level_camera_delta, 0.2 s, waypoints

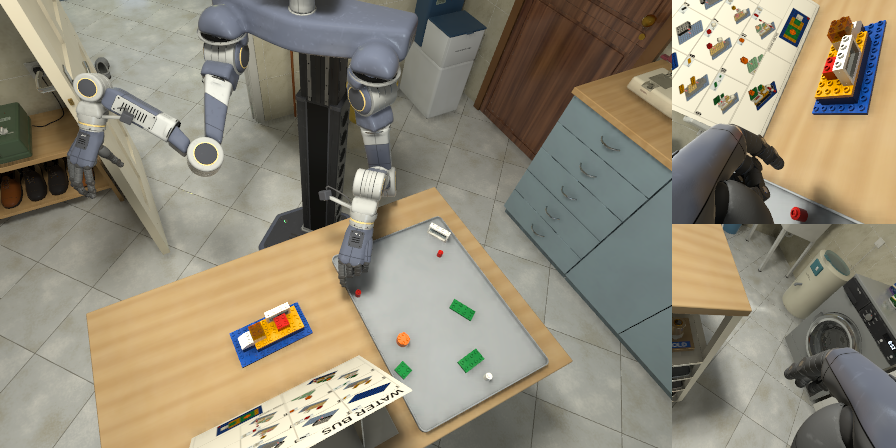R -594 804 700, 0 100 0, -36 0 -93, 96, tips 15 -12 123, 21 106 124, 4 106 125, -13 107 122, -28 104 102. L 65 886 482, 4 100 -4, 29 3 96, 49, tips 15 -3 125, 15 -91 126, 7 -43 75, -10 -40 65, -22 -39 59. Base. Camera 1845, 3 82 58, 100 -4 0

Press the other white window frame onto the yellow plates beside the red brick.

R500500500 L538503523501481501501t500500500i500500500m500500500r500500500l501500500 B500500500
